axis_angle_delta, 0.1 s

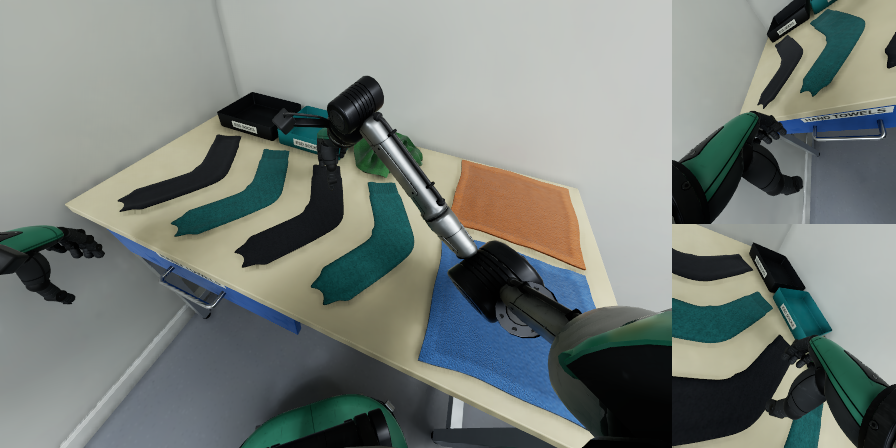R 589 -134 904, 0 0 -100, 100 -4 0, 67, tips 15 6 124, 21 88 125, 4 89 125, -12 90 122, -27 92 108. L 460 330 861, 0 0 -100, -99 14 0, 71, tips 15 -5 124, 21 -90 126, 4 -91 125, -12 -90 122, -28 -93 108. Base. Head -15 40. Camera 156 -22 1248, 62 -20 -76, -26 -97 5

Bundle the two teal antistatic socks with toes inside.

right position: 0.1 -2.1 -0.3; rotation: -0.01 0.01 -1.00 1.6; gripper: 6.2; thumb: 0.0 0.4 0.0; index: 0.0 -0.2 0.0; middle: 0.0 -0.1 0.0; ring: 0.0 -0.3 0.0; little: 0.0 -0.5 0.2
left position: -0.7 -3.6 1.1; rotation: -0.01 -0.02 -1.00 4.7; gripper: 6.3; thumb: 0.0 -0.4 0.0; index: 0.0 0.4 0.0; middle: 0.0 0.3 0.0; ring: 0.0 0.3 0.0; little: 0.0 0.5 0.2
base: 0.0 0.0 0.0
